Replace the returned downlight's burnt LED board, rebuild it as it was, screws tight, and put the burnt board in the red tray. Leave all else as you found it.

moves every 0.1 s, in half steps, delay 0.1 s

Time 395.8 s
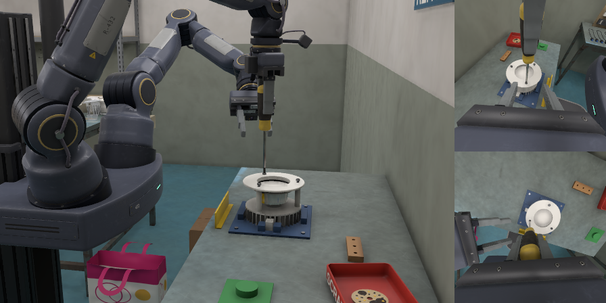C513 R519538518499600499513499401029e457460474 L515554532507557418400500491052e463491634

R499502497
hold
R499500497500508500500
R499488497500500500500
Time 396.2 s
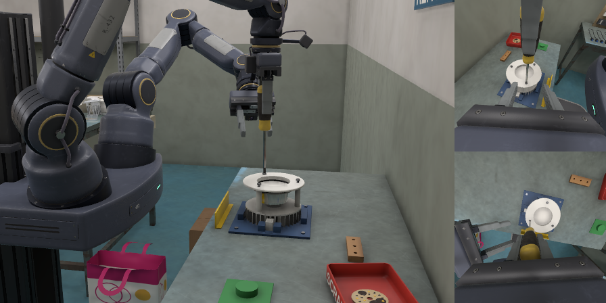C513 R519538518500600499510499401029e457460474 L515554531507557418400500491052e463491634

R499476497501484498500
R497472492501444498500
R494480484500406500500
R493490472500388500500
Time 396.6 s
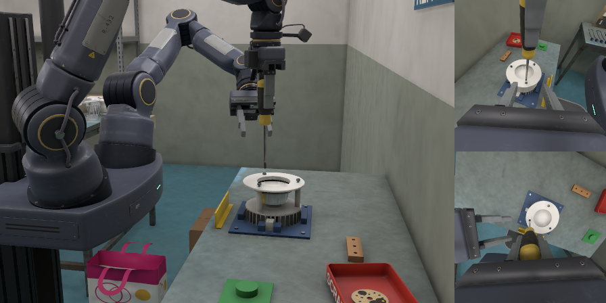C513 R519535517500600499536499407029e457460473 L515554532507557418400500491052e463491634

R491496463500386500500
R489498453498384499500
R489498448498386499500
R487498448500386500500
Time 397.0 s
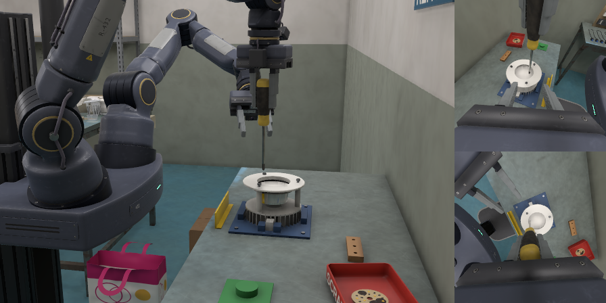C513 R517534508501600499596499472029e456460461 L515554531507557418400500491052e463491634

R487498448499384502500
R487498452498386499500
R489498457498386499500
R493498468500386500500
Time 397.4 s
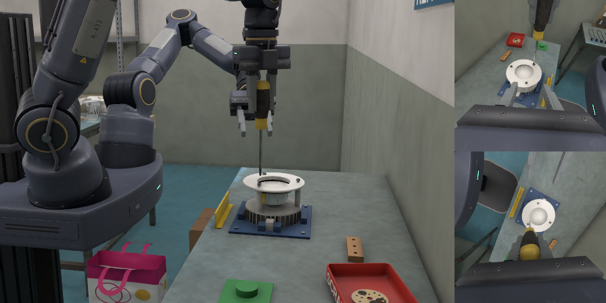C513 R515534499501600500590499543029e454460453 L515554531507557418400500491052e463491634

R494500480500388500500
R496500489500404500500
R497500497500424500500
R498500499500456500500
